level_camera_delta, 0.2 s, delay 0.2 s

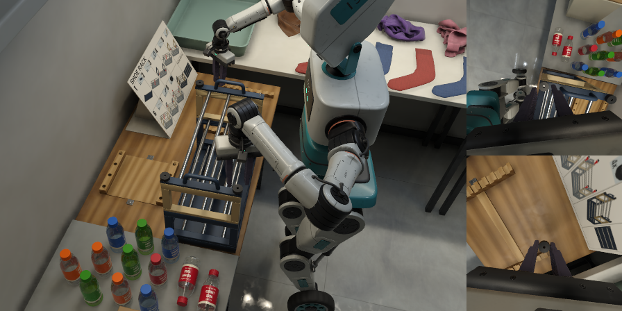R -1 1369 1642, -1 100 0, -68 0 73, 29. L 60 1074 860, 1 100 0, -99 1 -16, 38. Base. Camera 2174, 3 75 66, 100 -4 0

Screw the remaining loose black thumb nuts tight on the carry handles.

R523470469500464500471 L500500500500500500500
